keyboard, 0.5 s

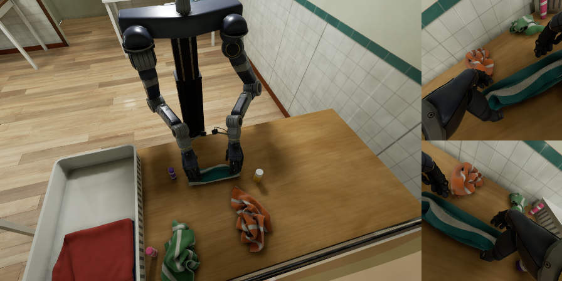R -77 882 452, 19 98 -9, 21 -13 -97, 74, tips 15 2 125, 21 91 125, 4 91 126, -13 92 122, -28 93 108. L 88 882 487, -14 98 -16, -20 13 97, 74, tips 15 -2 124, 21 -91 126, 4 -92 125, -12 -92 122, -28 -92 108. Base. Camera 1733, -1 80 59, 100 1 0

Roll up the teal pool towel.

R> f18 L> f19 w1 i1 x1
